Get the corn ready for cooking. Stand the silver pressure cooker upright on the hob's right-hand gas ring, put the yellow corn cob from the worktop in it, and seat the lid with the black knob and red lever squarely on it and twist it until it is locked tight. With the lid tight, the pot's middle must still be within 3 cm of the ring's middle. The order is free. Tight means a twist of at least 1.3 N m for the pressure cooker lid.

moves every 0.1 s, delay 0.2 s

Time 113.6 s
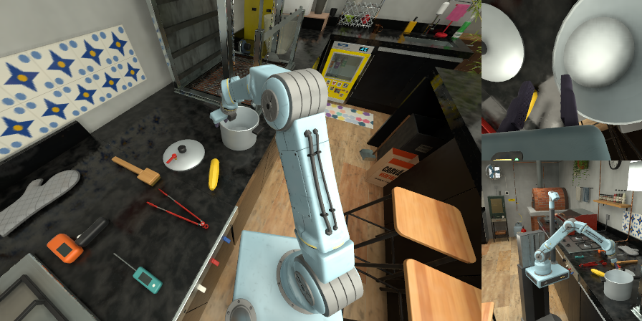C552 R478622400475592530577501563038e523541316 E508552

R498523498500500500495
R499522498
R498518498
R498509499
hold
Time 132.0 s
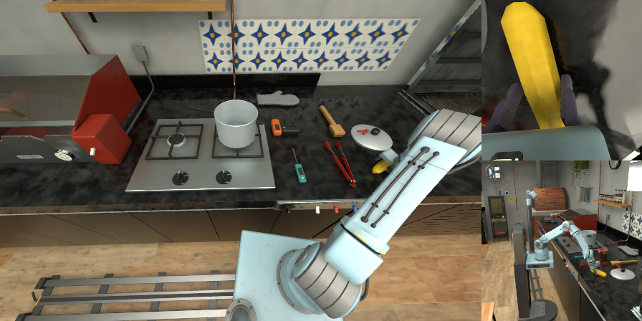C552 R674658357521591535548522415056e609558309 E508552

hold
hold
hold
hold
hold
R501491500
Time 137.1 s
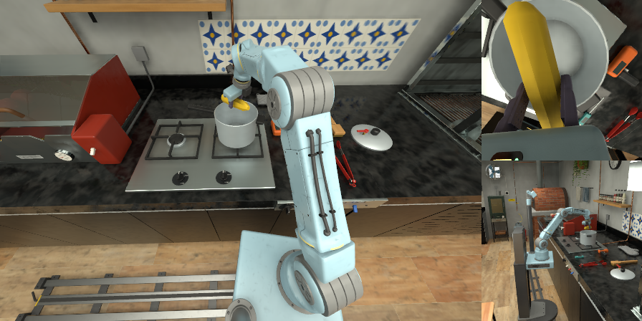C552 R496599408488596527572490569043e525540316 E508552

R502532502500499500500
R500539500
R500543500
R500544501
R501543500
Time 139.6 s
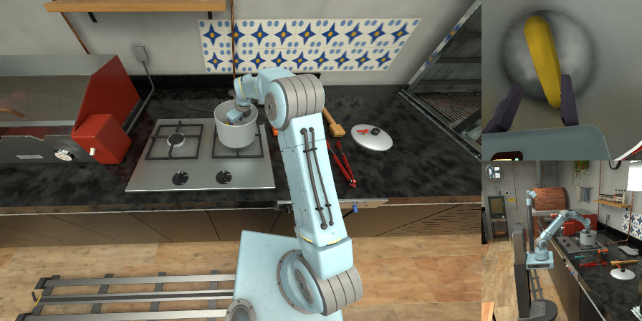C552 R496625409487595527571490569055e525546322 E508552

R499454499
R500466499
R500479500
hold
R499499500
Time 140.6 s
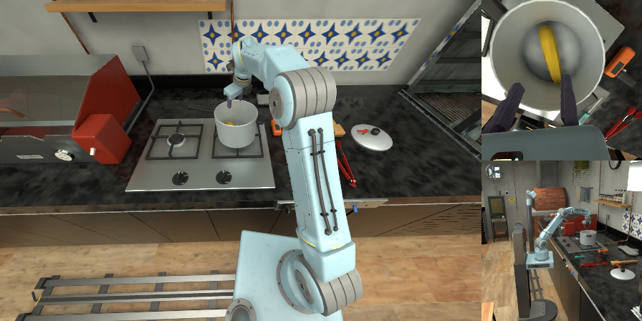C552 R496597409488596527571490569055e526540317 E508552

B506470461
B508460449
B511452439
B515447431
B519445428
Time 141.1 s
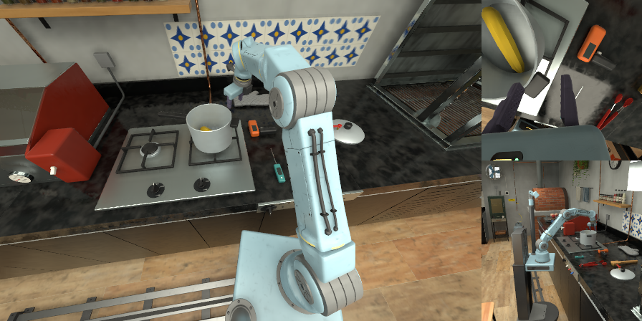C552 R496597409488596527571489569055e522540316 E508552

B522444426
B525446426
B527451429
B528455434
B526462443
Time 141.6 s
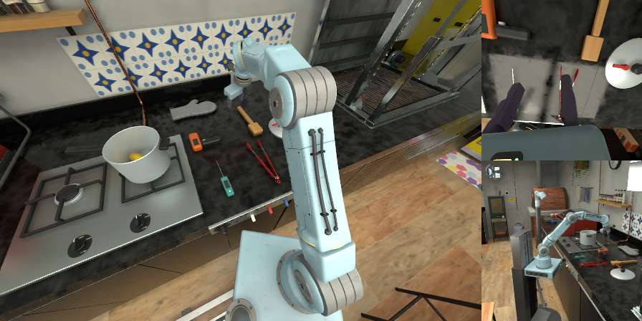C552 R496597409488595527571490569055e521540315 E508552

B523470452
B517480465
B511487477
B505495491
hold
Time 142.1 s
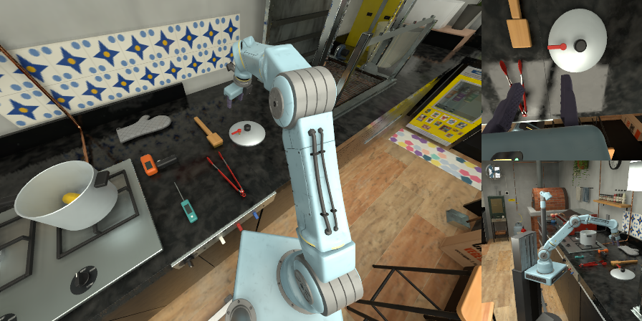C552 R496598408487596527571490570055e525540316 E508552

hold
hold
hold
hold
hold
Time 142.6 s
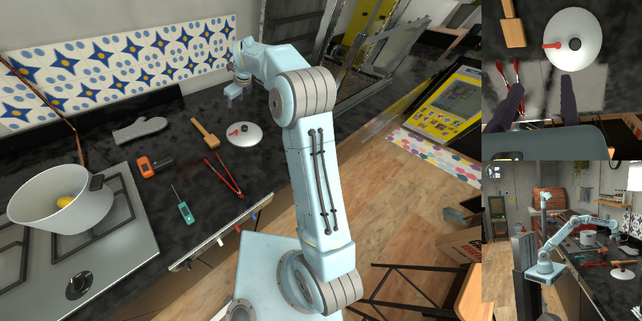C552 R496597409488596527571490569055e526540317 E508552

R501502500500494498500
R501505501501486496500
R501509502501476494500
R502512502501467492503
R503514502502461490503
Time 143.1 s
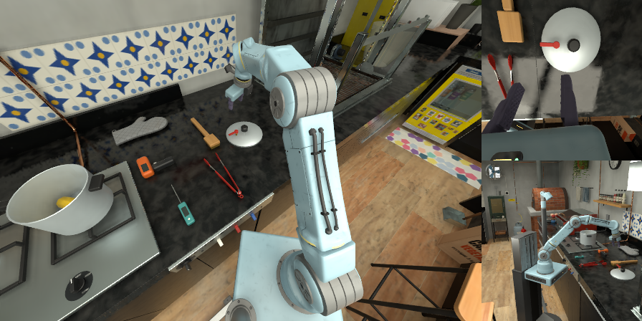C552 R496599409488596526560486579055e527541318 E508552

R503515502502457489500
R503515502502455488500
R503514503502456488500
R503514502502456488500
R503514503501457489500
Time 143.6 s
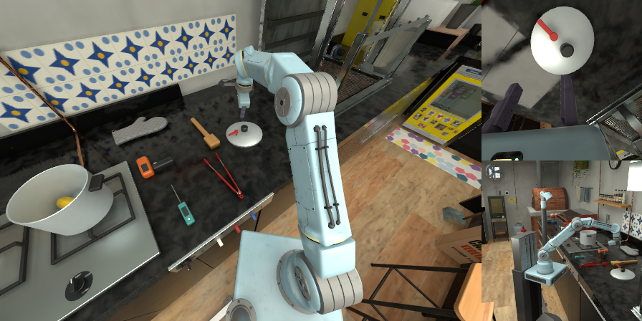C552 R498607410489597520484478596058e531544323 E508552

R503517503501456491500
R503519503501455492500
R503518502500456492500e511513513
R503517503500455492500
R504517503500455493500
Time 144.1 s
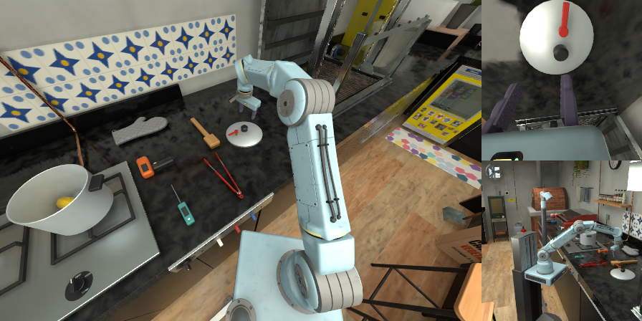C552 R499614411491598516420484558058e534550328 E508552

R503517502500455493500
R504517503500456492500
R504519504500455493500
R503516503499455495500
R503514502499455496500
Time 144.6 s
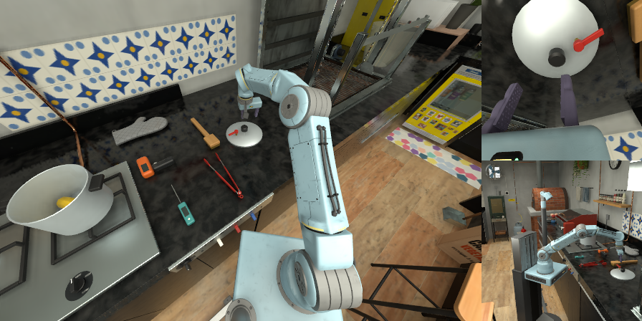C552 R502625413495599510405498469058e538558335 E508552

R502513502499455497500
R502514502498455497500
R503515502498455496500
R503514502499455497500
R503514502498457497500
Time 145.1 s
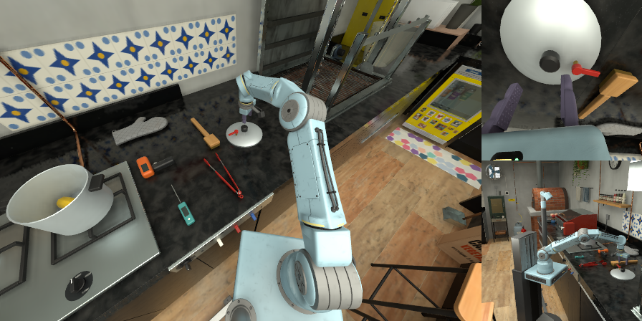C552 R503632414496600504454502411058e540565340 E508552

R503513502498462497500
R502510502499471498500e503510505
R502506501500481499500
R501503501500491500500
R499501500
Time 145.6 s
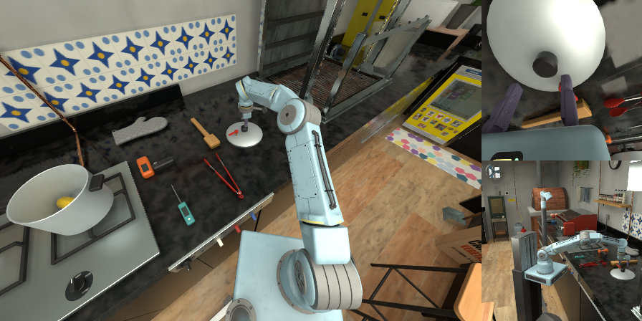C552 R505639415500600500528500404058e541572343 E508552

R500500500500500500500
hold
R499501500
R500506500
R501513501500500500496
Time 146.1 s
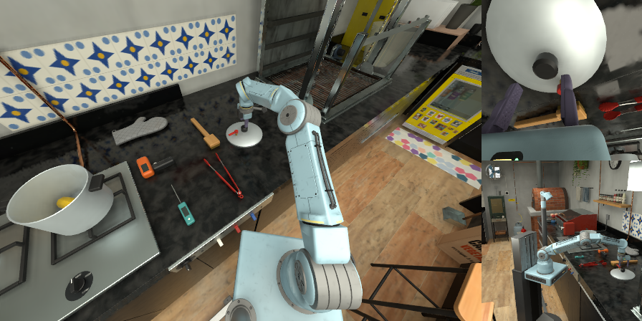C552 R505640415500600500533500406058e541573344 E508552

R501519502
R500521502500500500495
R499519502
R499516501
R500513501
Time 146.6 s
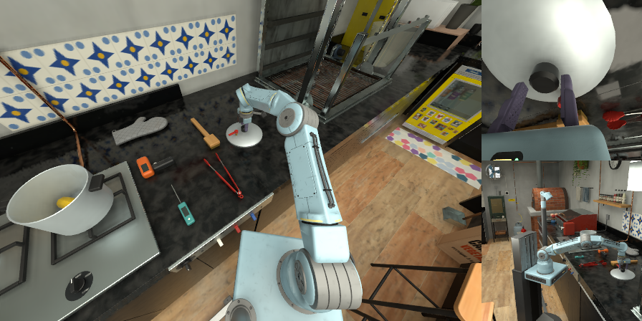C552 R505648416500600500533500405050e542577345 E508552

R500509501
R500505501
R500502501500500500497
R500502501500500500472
hold
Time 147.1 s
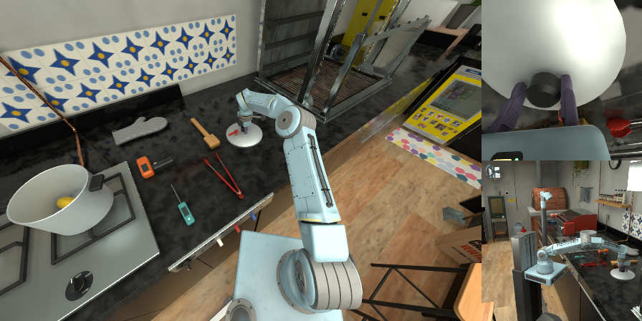C552 R505653417500600500533500405050e541580347 E508552

R500502500
hold
hold
hold
R500492499
R501481497
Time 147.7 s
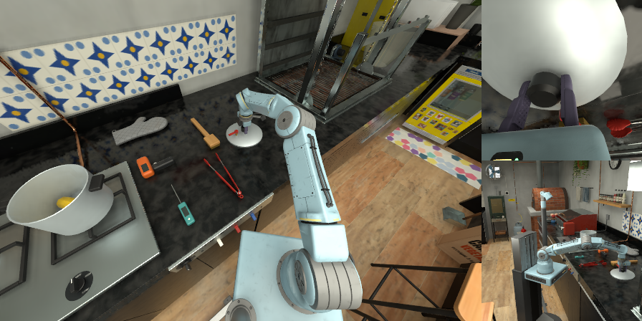C552 R505653417500600500533500405039e541580347 E508552

R505468495
R510460494
R517456491
R523455488
R526454487e522470483
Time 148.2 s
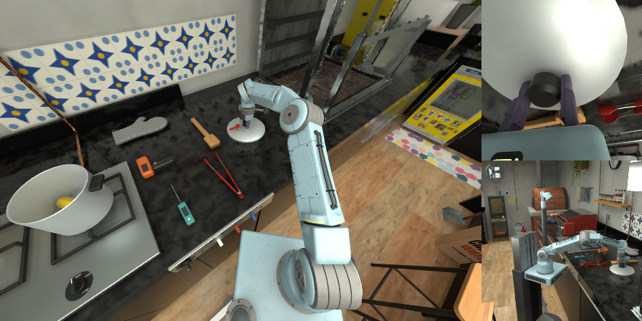C552 R508639414500600500533500406039e543572343 E508552

R526455487
R526456487
R526455487
R526456487
R525459488
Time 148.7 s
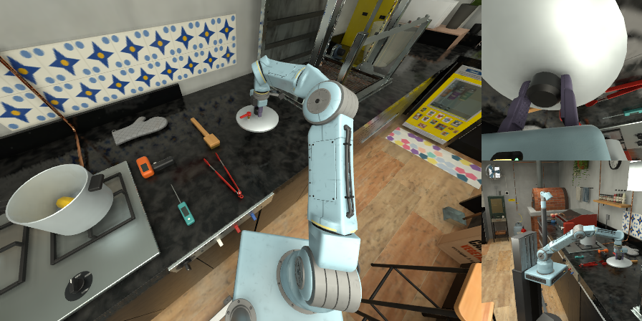C552 R521615407500600500533500406039e553556334 E508552

R521465490
R514476493
R506488497
R502495499
hold
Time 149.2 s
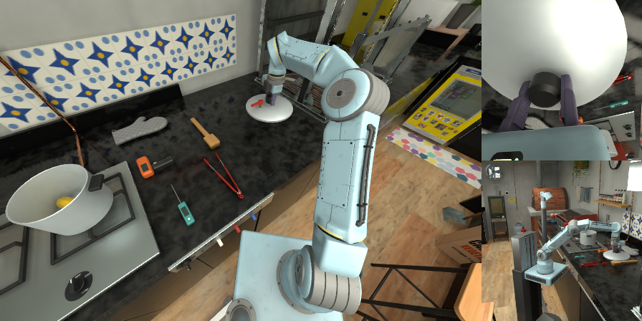C552 R532598402500600500533500406039e558545325 E508552

hold
B499500501
B496504505
B491510513
B484516522
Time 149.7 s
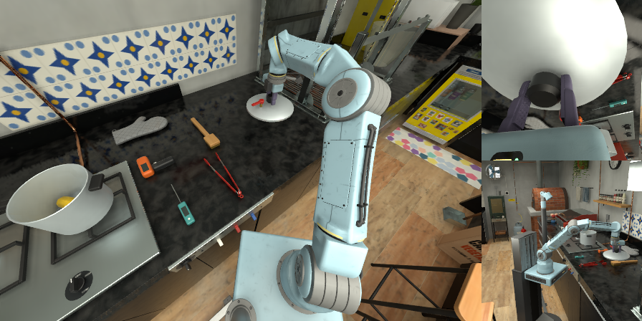C552 R532598402500600500533500406039e558545324 E508552

B478524531
B473531539
B467537547
B465543553
B464550558
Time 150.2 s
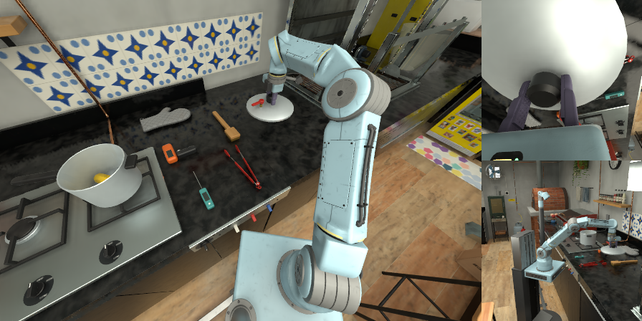C552 R532598402500600500533500406039e562545325 E508552

R499500501 B463555562
B464558564
B467560564
B471560563
B474560561
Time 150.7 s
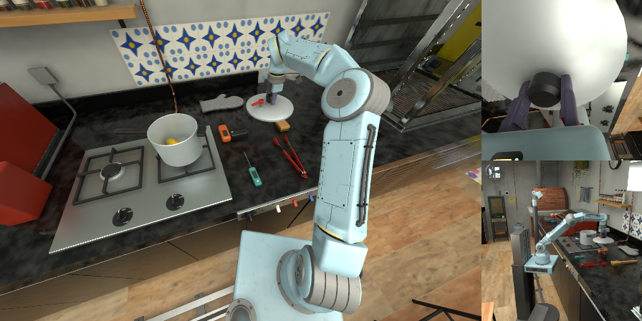C552 R532597402500600500533500406039e564545325 E508552

B478558559
B483553554
B487548548
B491540540
B494532533
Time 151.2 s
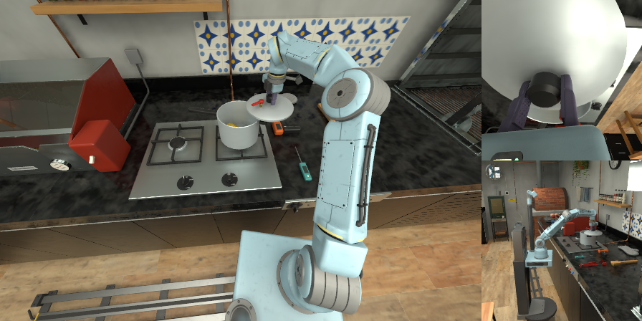C552 R532598402501600500533500406039e563545324 E508552

B496524525
B498515515
B499506506
hold
hold
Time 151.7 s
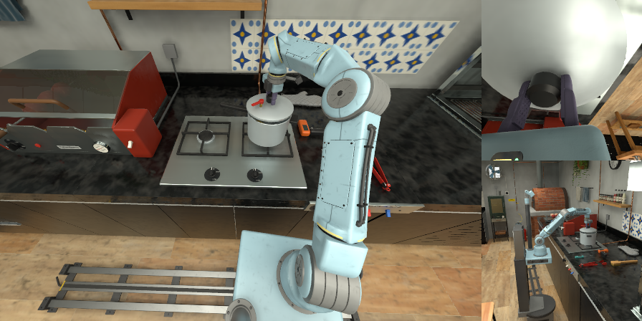C552 R532597402501600500533500406039e559545324 E508552

hold
hold
hold
hold
R501504500
R502508501
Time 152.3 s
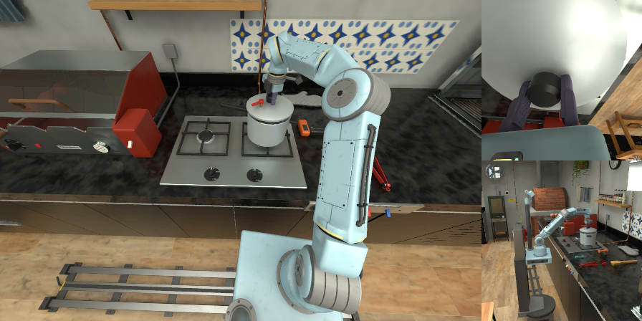C552 R532598402500600500533500406039e558545324 E508552

R502509501
R501507501
R500506500
R500505500
hold
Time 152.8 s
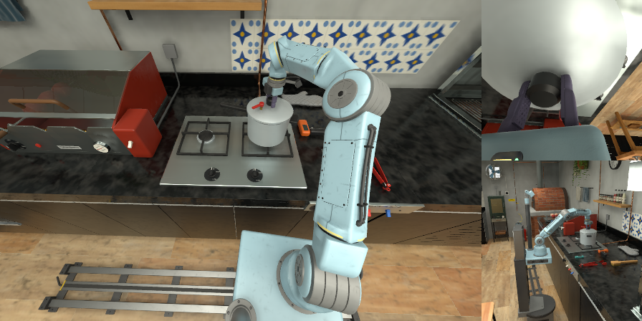C552 R533601402500600500533500406039e559546325 E508552

hold
R499505500499503500500
R498510500498506499500
R497515500497512499500
R497520500497516499500
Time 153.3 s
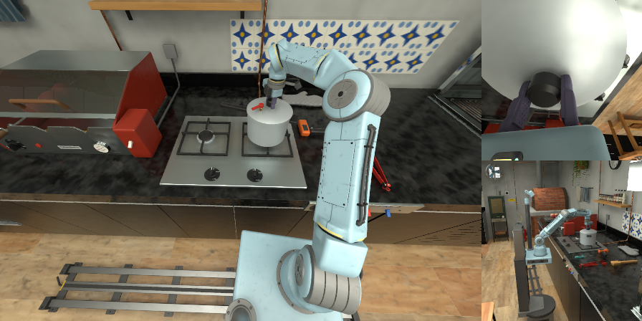C552 R533603403500600501530501405039e559546326 E508552

R496523500496518499500
R496525500496519500500
R496525500496519500500
R496525500496518500500
R496525501496519500500
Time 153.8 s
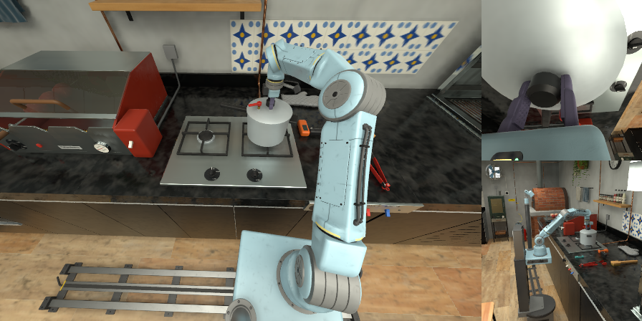C552 R531603403500600500500500400039e557546326 E508552

R496525501496520501500
R496525501496520501500
R495525501496521501500
R495525502496522501500
R495525502496522501500
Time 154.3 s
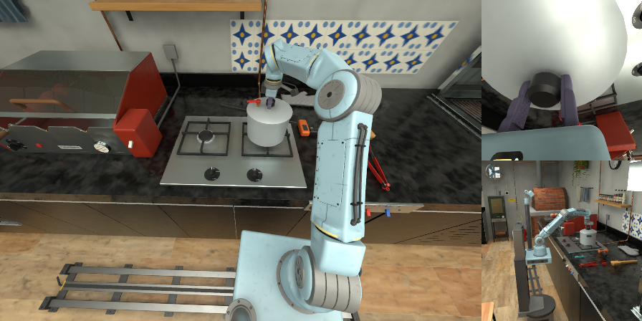C552 R529603403500600500469500405039e554546327 E508552

R495525503496521501500
R495525503497520502500
R496525503497513501500
R496525502
hold
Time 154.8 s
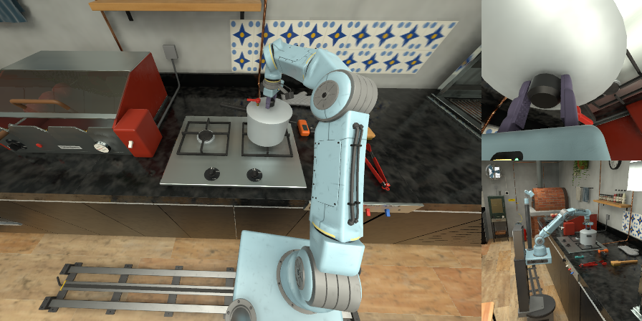C552 R528603404499600500440500420039e552546327 E508552

hold
R498515501498501500500
R499506500499500499500
R500501500
R499497500500499499500
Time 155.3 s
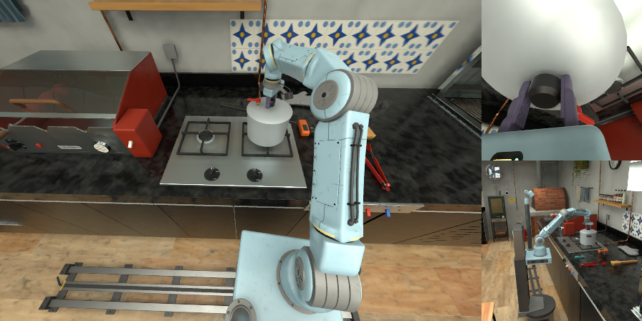C552 R528603403499600500438500421039e552545326 E508552

R499496500
hold
hold
R500498499500500499517
hold
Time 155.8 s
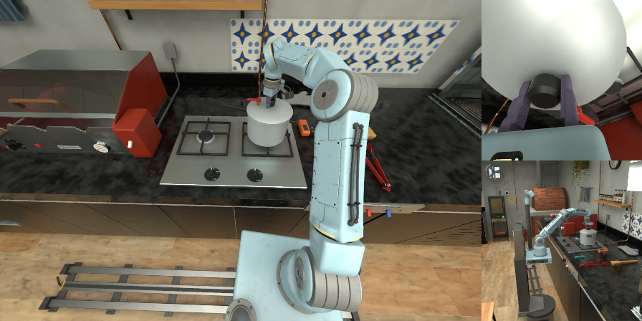C552 R529603403500600500439500421039e552545325 E508552

hold
hold
R499497499
R498490497
R498482496501500500500
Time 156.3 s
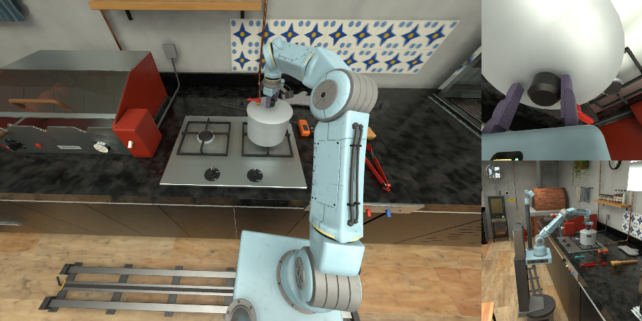C552 R528602403501600500439500421056e551545325 E508552

R501475493502500500500e503490490
R509475486505500500500
R519480476509500500500
R524485468512500500500
R526486465513500501500
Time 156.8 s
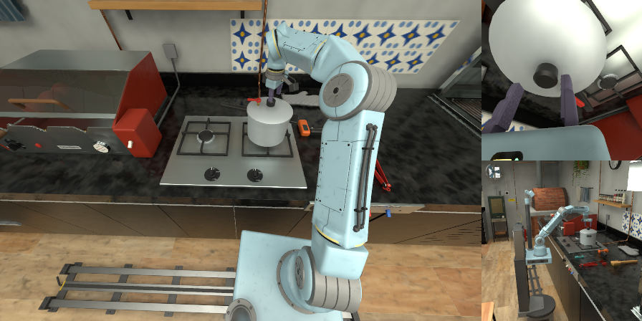C552 R530591398501600505439505421056e553539319 E508552

R527486464514500501500
R527486465514500500500
R524487467513500500500
R518490476509500500500
R511494486505500500500
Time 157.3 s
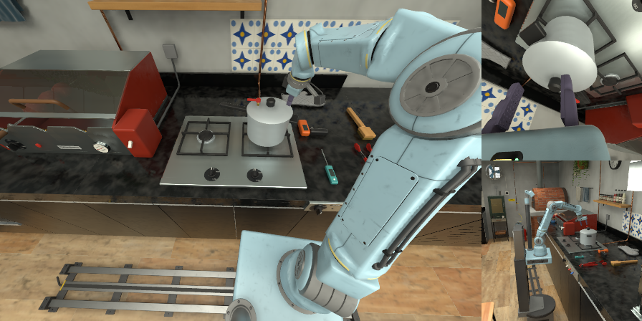C552 R544583379500595531439525425056e558521288 E508552

R506498494503500500500
hold
hold
hold
hold
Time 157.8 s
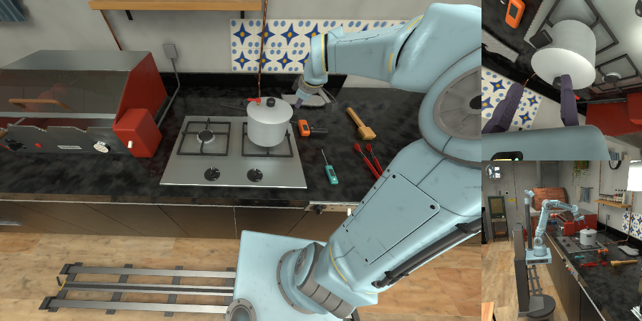C552 R548581374500592538439530427056e556516275 E508552

hold
hold
hold
hold
hold
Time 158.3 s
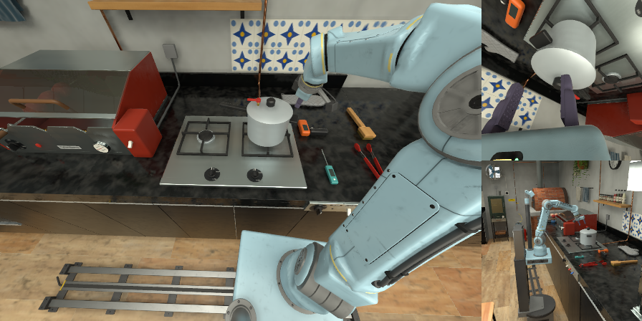C552 R548581374500593538439530427056e556516275 E508552

hold
hold
hold
hold
hold
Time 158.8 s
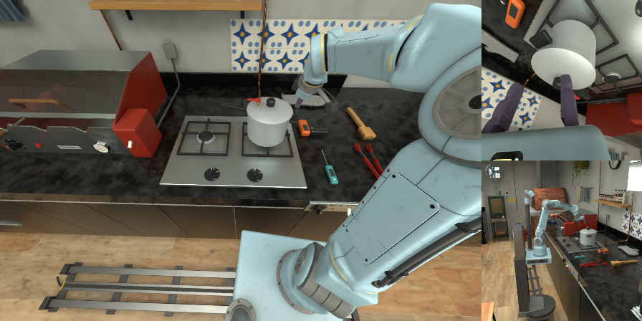C552 R548581374500593538439530427056e556516275 E508552

done
